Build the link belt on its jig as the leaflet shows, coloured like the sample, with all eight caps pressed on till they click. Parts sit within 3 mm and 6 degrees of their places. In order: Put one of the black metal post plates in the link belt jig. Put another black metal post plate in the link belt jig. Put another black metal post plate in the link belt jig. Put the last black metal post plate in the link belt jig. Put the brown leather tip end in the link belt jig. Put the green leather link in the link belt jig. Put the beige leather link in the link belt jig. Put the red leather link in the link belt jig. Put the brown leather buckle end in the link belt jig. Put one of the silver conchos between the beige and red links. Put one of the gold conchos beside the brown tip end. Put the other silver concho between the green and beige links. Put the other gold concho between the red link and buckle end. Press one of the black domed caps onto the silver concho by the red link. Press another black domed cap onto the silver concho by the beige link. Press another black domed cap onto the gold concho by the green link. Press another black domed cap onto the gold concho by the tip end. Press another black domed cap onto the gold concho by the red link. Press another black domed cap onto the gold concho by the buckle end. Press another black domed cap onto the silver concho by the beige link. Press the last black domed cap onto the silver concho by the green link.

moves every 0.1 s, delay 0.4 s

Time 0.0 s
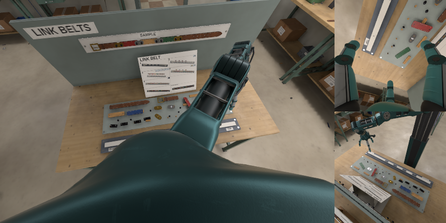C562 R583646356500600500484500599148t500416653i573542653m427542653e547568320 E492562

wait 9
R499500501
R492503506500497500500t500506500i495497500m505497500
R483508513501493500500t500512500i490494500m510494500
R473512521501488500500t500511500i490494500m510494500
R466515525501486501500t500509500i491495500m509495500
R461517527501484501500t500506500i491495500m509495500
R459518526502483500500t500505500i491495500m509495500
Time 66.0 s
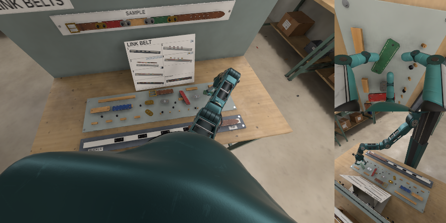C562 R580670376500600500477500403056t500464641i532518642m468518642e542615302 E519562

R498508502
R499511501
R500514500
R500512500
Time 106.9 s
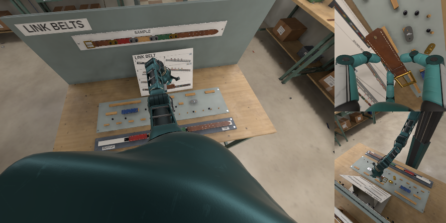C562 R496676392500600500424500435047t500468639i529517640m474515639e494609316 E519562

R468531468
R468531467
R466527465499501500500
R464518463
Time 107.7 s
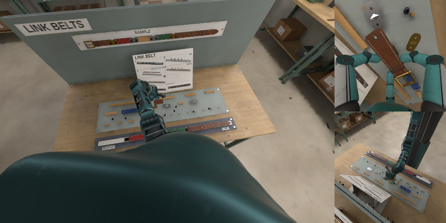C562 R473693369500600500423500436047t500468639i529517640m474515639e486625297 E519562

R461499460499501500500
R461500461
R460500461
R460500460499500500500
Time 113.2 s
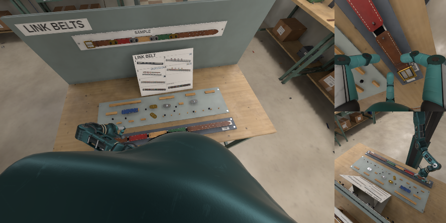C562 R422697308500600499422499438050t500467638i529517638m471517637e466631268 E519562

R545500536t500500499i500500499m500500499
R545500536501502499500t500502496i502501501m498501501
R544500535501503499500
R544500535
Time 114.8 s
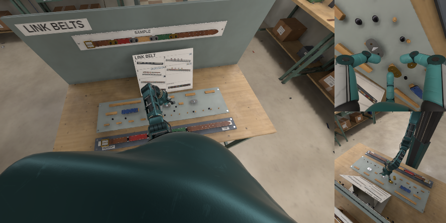C562 R493697367500600499414499448048t500468636i528516637m472516637e494630293 E519562

R501501501
hold
hold
R500500501
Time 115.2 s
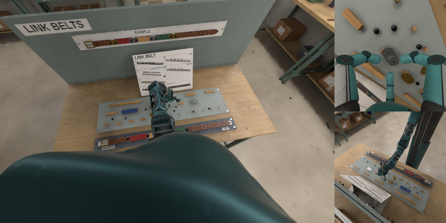C562 R500700372500600500414500449048t500468636i528516637m472516637e497625301 E519562

hold
hold
hold
R499505500500501500500
R498509500
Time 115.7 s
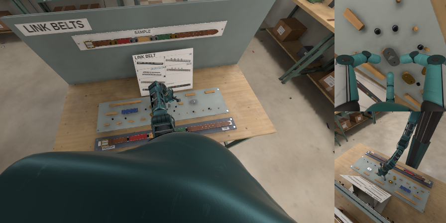C562 R500700373500600500414500449048t500468636i528516637m472516637e497625301 E519562

R498512500
R499511501t500501500i499499500m501499500
R499508500i497498499m503498499
R500505500i499499500m501499500
Ri498499499m502499499
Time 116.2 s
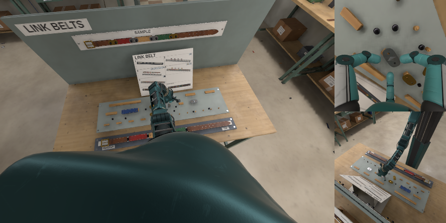C562 R500702373500600500413500450048t500468636i528516637m472516637e496624303 E519562

R500502499t500503499i496498498m504498498
Rt500500501i501500500m499500500
Rt500503501i496498501m503498501
Rt500504501m503498501
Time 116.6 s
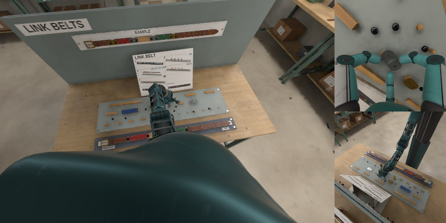C562 R500705373500600500413500450044t500469636i526515636m474515636e496622304 E519562

Rt500504501
Rt500499500i499499499m500500499
Rt500501499i496498497m502499498
Rm503498498
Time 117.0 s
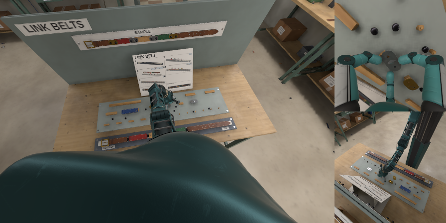C562 R500706373500600500413500450041t500471635i525514636m475514636e496622304 E519562

R500501500t500503500i495497498m504498499
Ri496498499
hold
hold
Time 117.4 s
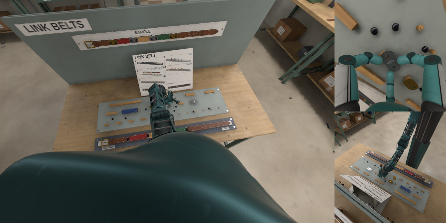C562 R500706373500600500413500450036t500472635i523513636m477513635e496622305 E519562

R500498500
R500495500
R500491500
R500488499
R498483495500499500500
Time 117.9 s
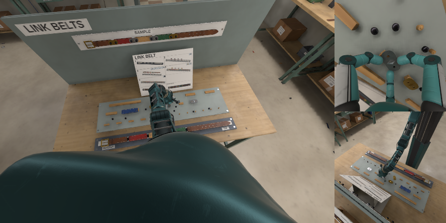C562 R499706373500600500413500450035t500473636i523513636m478513636e496622305 E519562

R494480490
R487484478499497500500
R480491468499496500500
R476497459499495499500
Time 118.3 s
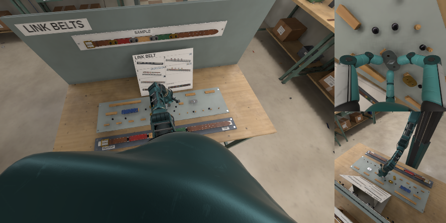C562 R499702373500600500413500450035t500473636i523513636m478513636e496624302 E519562

R474499456499494499500
R474500455498494500500
R474500456498494500500
R474501456498494500500
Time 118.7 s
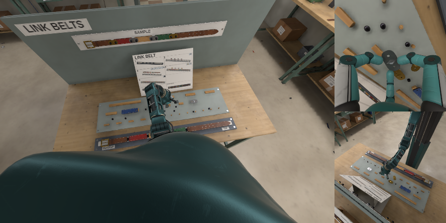C562 R495696365500600500415500447035t500473636i523513636m478513636e496632292 E519562

R474501456498494500500
R474501456498495500500
R474502457498495500500
R478505463498495500500
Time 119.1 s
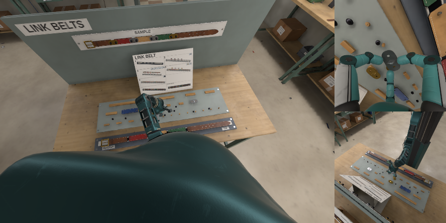C562 R484696347501600499420500440035t500473636i523513636m478512636e495639276 E519562

R483508471498496500500
R489508482
R494507490499499501500
R497504496
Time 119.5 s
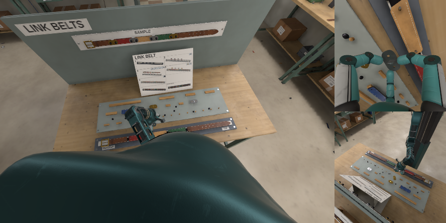C562 R474696328502600497425500434035t500473636i523513636m478512636e496643264 E519562

hold
R499500500
hold
hold
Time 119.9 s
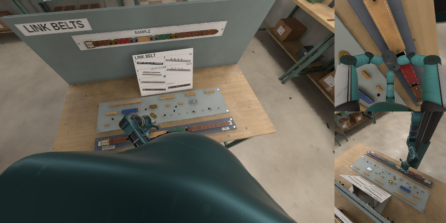C562 R469699319502600496427499431035t500473636i523513636m478512636e497643259 E519562

Rt500503498i497497498
hold
hold
R501500495500499500500
R501500491
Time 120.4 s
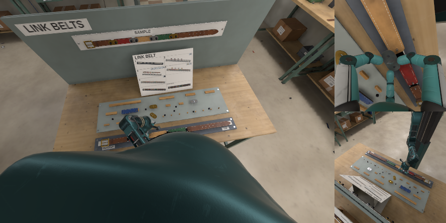C562 R468699319502600495427498431035t500473636i523513636m478512636e497644259 E519562

R502500488501499500500
R502500489501499500500
R502501492
R501501495500499500500
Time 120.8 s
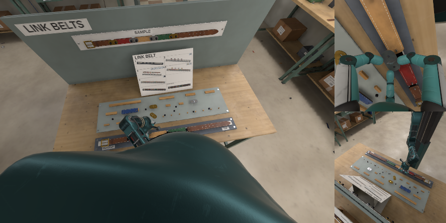C562 R469699318502600495428498431035t500474635i523513636m478512636e498644258 E519562

R500502498
R500503499
R500504500
R500504500
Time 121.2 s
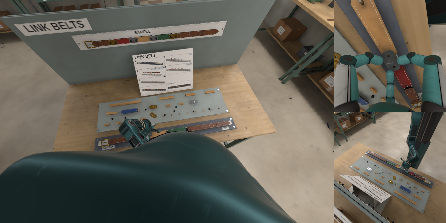C562 R469700314502600497429499430035t500474635i523513636m478512636e500644255 E519562

R500504500
R500503500
hold
hold
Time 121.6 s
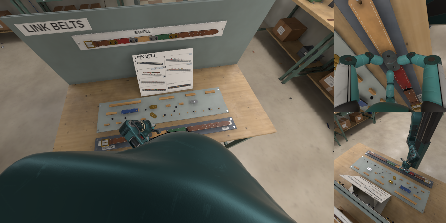C562 R469701314502600497429499429035t500474635i523513636m478512636e501644254 E519562

R500500500
hold
Rt500502499i497497499m502500500
Rt500501500i499499500m501500500
Rt500499500i501500500m499500500
Rt500498500i501501500m499501500
Rt500497500i502501500m498501500
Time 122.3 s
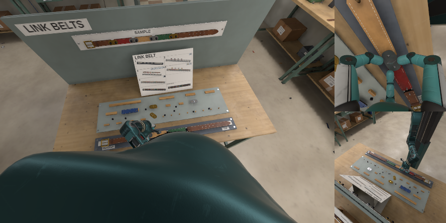C562 R469702314502600497429499429035t500474635i523513636m478512636e500644255 E519562

Rt500497500i503502500m497502500
Rt500497500i503502500m497502500
Rm497502500
hold
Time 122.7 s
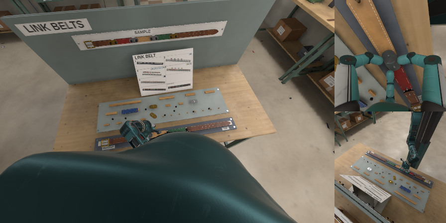C562 R469702314502600497429499429036t500473636i523513637m478513636e500644255 E519562

R500497500
R500493500
R500491500
R500491501t500499500i501501499m498501500
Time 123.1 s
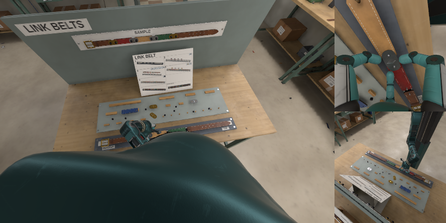C562 R469702314502600497429499429044t500469636i527515637m475515636e500644255 E519562

R501490510500501500500
R502489522t500499501i501501500
R504493536500502500500
R505497547501502500500
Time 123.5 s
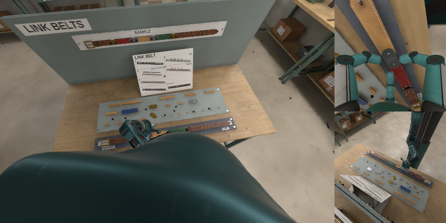C562 R469699313502600497429499429045t500469636i527515637m474515636e500644255 E519562

R506496553501502500500
R507491555502502500500
R507481553502503501500
R506473549502502501500
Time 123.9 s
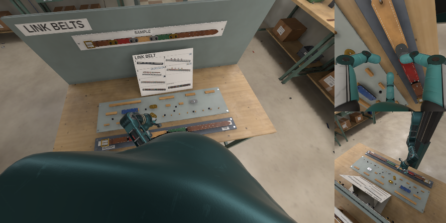C562 R470696324501600497428499431048t500468636i528516636m472516636e497643260 E519562

R505467547502502500500
R505468546502502500500
R505474542502502500500
R504483535501502500500
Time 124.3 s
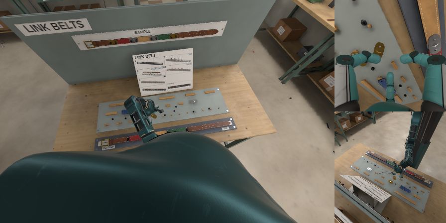C562 R473691346500600498425499434048t500468637i528516637m472516636e491639276 E519562

R503491524
R502496515
hold
hold
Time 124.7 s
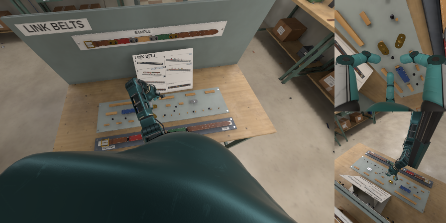C562 R474679364500600500424500435048t500468637i528516637m472516636e488630291 E519562

hold
R500502500
R500508501e500508500
R500516500e500517500
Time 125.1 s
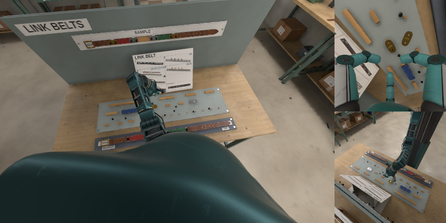C562 R475678370500600500423500436048t500468637i528516637m472516636e486625298 E519562

R500523500e500523500
R500527500e500523500
R500527500e500522500
R500522500e500521500
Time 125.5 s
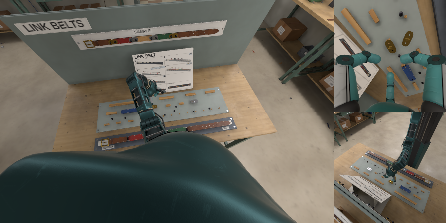C562 R475678370500600500423500436048t500468637i528516637m472516636e486624298 E519562

R500520500e500521500
R500521500e500522500
R500521500e500522500
R500516500e500522500
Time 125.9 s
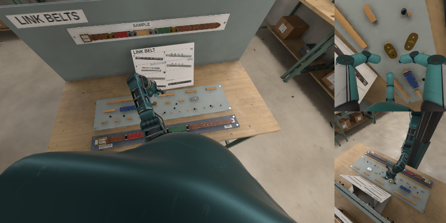C562 R475680370500600500423500436048t500468637i528516637m472516636e486625297 E519562

Re500514500
hold
hold
hold
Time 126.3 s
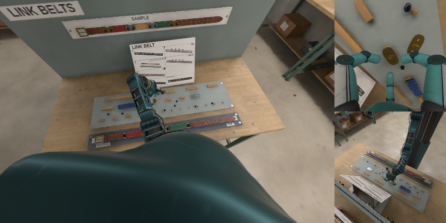C562 R475679370500600500423500436048t500468637i528516637m472516636e486625297 E519562

hold
R500505501
R500510502
R500512501
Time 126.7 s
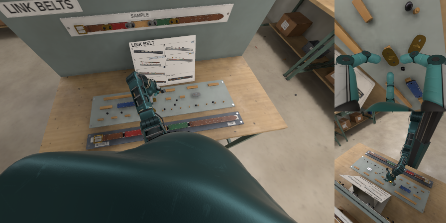C562 R475677370500600500423500436048t500468637i528516637m472516636e486626298 E519562

R500511500t500502500i498499500m501499500
R500508500i497498499m503498499
R500505500i499499500m501499500
Rt500501499i498499499m502499499
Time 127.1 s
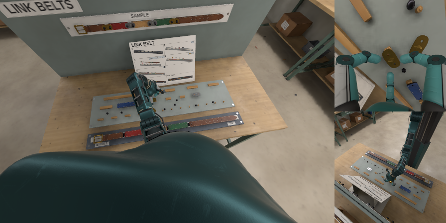C562 R475680370500600500423500436048t500468637i528516637m472516636e486625298 E519562

R500501500t500500499i500500501m500500501
Rt500504500i498499500m502499500
Rt500505501i496498501m504498501
Ri496497500
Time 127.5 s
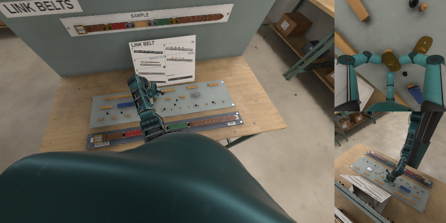C562 R475683370500600500423500436044t500470637i526515636m474515636e486625298 E519562

Rt500501500i496498500m504498500
Rt500500499i498499498m501499499
Rt500502498i495497497m504498497
hold
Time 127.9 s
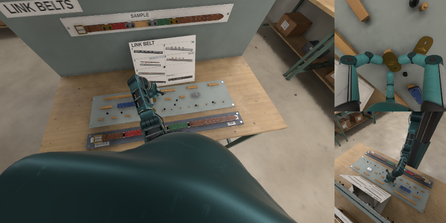C562 R475683370500600500423500436038t500473637i524514637m476514637e486625298 E519562

Rt500503499m504498498
hold
hold
hold
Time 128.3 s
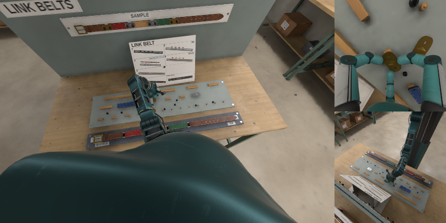C562 R475683370500600500423500436036t500474636i523513636m478513636e486625298 E519562

hold
R500498500
R500494500
R500490500
R501487499
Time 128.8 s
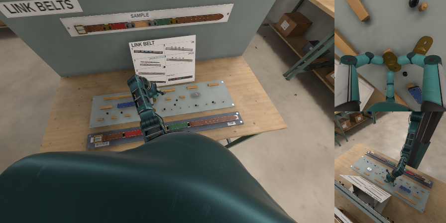C562 R475683370500600500423500436036t500474636i523513636m478513636e486625298 E519562

R505483496500499500500
R512480492
R524484484
R536491476
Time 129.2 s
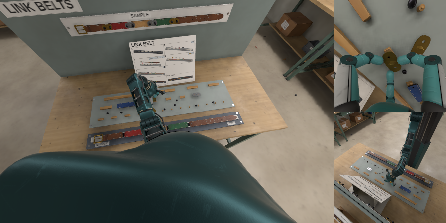C562 R475680370500600500423500436035t500474636i523513636m478513636e486625298 E519562

R544497469499500500500
R547499467498500499500
R547500467498500499500
R547500468498500499500
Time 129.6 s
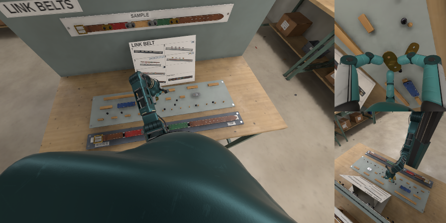C562 R482673365500600500424500435035t500474636i523513636m478513636e489628294 E519562

R548501467498500499500
R547501467
R547501467498500500500i496496498
R546501468i496496498
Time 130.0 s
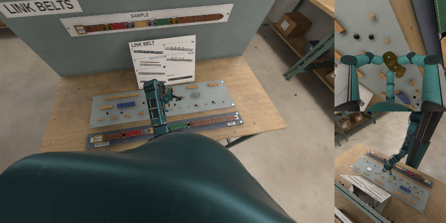C562 R501673353500600499424500435035t500474636i523513636m478513636e499637283 E519562

R540504473i496496498
R531507478499499499500i496496497
R520508486t500503498i496496497
R512506492i496496497
